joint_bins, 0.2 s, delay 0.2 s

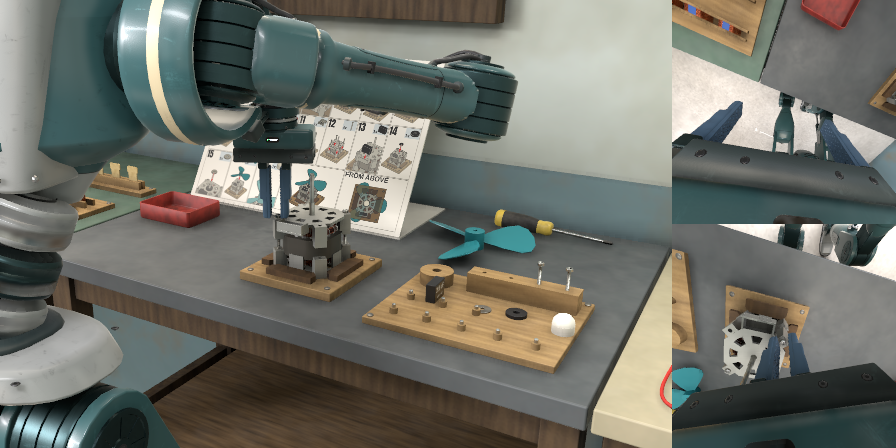R joints 72 45 -80 126 -102 95 62, 346 -147 106, 0 -1 -100, -30 95 -1, 14. L joints 106 58 -87 132 -72 97 -105, 319 200 245, 0 0 -100, 0 -100 0, 110. Torso joints 384. Base. Camera -601 -595 435, 89 33 -32, 35 -93 1

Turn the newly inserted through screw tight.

129 128 127 128 128 127 100 31 128 128 128 128 128 128 128 255 128 128 128 128
